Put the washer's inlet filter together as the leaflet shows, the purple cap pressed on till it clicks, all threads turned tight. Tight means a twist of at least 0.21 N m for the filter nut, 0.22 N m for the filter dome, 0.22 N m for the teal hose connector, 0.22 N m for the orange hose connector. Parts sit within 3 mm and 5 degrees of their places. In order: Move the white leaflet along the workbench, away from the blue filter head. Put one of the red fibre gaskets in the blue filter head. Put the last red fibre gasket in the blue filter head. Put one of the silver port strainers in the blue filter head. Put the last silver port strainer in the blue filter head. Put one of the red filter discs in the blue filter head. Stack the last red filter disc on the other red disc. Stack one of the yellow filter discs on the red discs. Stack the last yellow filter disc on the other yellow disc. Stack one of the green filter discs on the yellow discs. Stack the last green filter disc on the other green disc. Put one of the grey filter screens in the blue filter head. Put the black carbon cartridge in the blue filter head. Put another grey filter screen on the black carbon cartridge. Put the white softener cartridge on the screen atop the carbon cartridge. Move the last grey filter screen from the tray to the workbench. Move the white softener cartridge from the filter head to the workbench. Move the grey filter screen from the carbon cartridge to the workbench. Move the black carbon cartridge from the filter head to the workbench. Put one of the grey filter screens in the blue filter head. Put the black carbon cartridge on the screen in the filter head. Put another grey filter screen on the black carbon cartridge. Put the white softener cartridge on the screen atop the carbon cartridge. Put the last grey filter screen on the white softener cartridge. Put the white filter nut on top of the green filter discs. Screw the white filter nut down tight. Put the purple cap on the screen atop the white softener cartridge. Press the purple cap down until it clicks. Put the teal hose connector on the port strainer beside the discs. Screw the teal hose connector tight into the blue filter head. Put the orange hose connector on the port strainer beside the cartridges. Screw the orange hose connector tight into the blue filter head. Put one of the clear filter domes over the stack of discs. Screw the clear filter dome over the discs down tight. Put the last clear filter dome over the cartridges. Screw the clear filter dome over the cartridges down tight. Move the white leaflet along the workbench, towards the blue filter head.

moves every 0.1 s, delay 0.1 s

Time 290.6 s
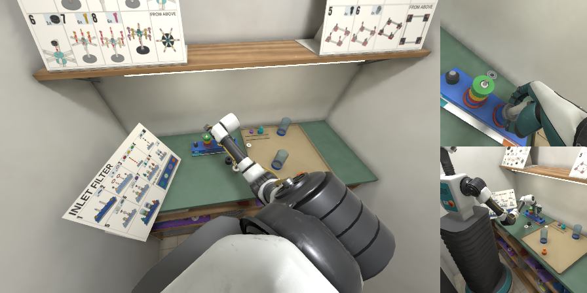C550 R498660395500600499481500598034t515521625i524569625m506570625r490541561l478541555e538625301 E462550

hold
R499501499
R500499499
hold
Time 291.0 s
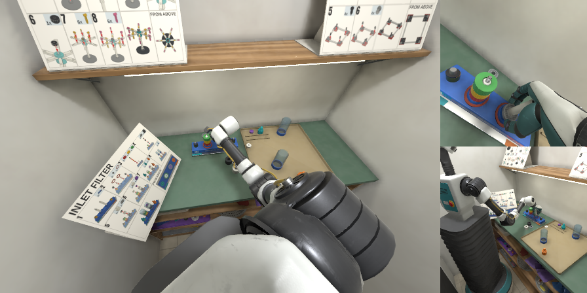C550 R498663395500600500481500598034t515521625i524569625m506570625r490541561l478541555e538626300 E462550

hold
Rt500502500i500499500m500499500
Rt500501500i500499500m500499500
Rt500498500i500502500m500502500
Rt500496500i500504500m500504500
Rt500492500i500510500m500509500r500500501l500500501
Rt500494500i500508500r500500502l500499502
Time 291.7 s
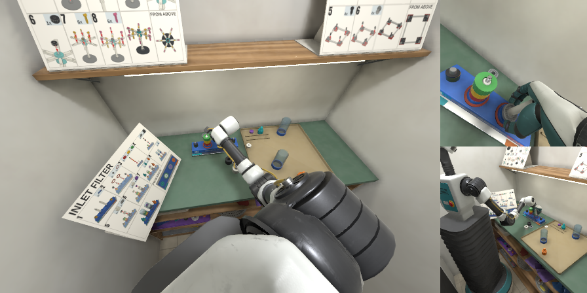C550 R498663395500600500481500598040t514518625i524573625m507573625r490541561l478541555e538626300 E462550

Rt500497500l501499503
Rm500501500r500500502l501499503
R500490499r500500502
R500475499r500500502
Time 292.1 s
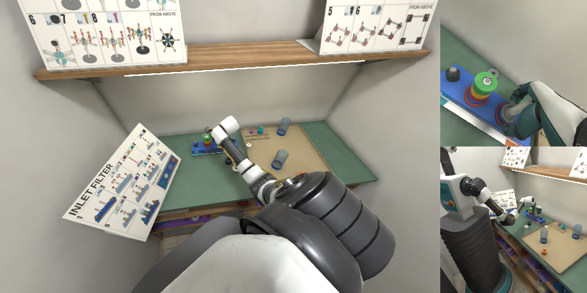C550 R498663395500600500481500598051t514513625i524579625m507580625r490541564l479539559e538626300 E462550

R499460499
R499452499t501501500r500499501
R501450495
R504452487
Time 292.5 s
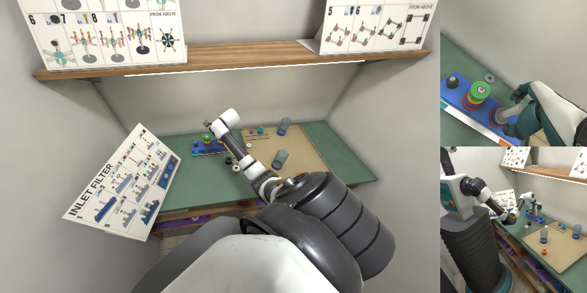C550 R498648395500600500481500598051t515514625i524579625m507579625r490540566l479539559e540623304 E462550

R509467474
R514488460
R516510453
R516524454
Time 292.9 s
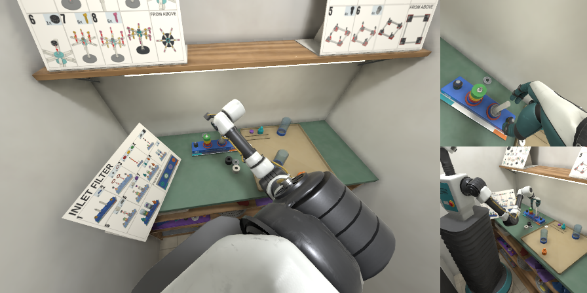C550 R502638387500600500481500598050t515514625i524579625m507579625r490540566l479539559e549622302 E462550

R514535460
R510541468500501500500
R506543476
R504541485
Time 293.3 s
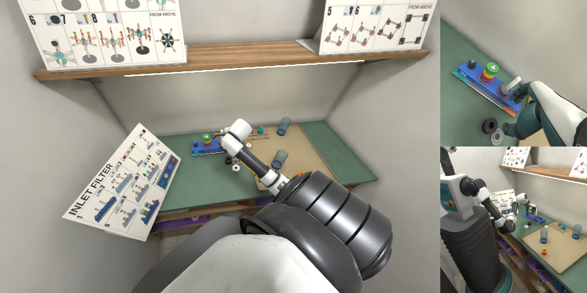C550 R507650372500600500481500598050t515514625i524579625m507579625r490540566l479539559e561625288 E462550

R502530493
R500516497
hold
hold
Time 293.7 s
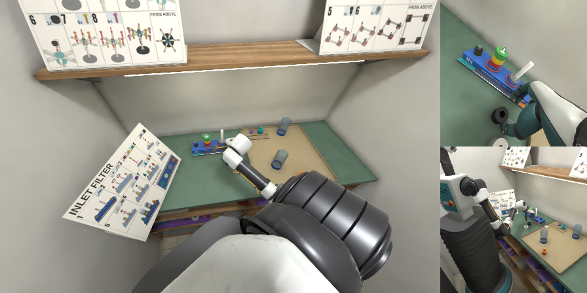C550 R509663368500600500482500598050t515514625i524579625m507579625r490540566l479539559e561628280 E462550

hold
R498510499
R498521499
R498526499
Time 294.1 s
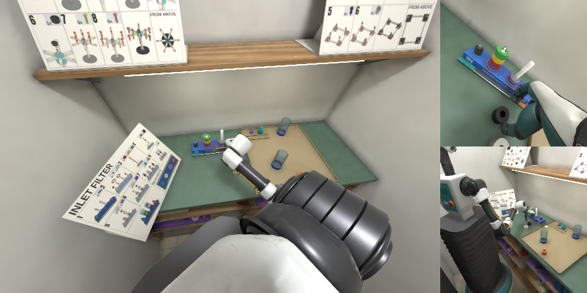C550 R509664368500600500482500598050t515514625i524579625m507579625r490540566l479539559e561628279 E462550

R499523499
R499517499
R499513499
R499507500
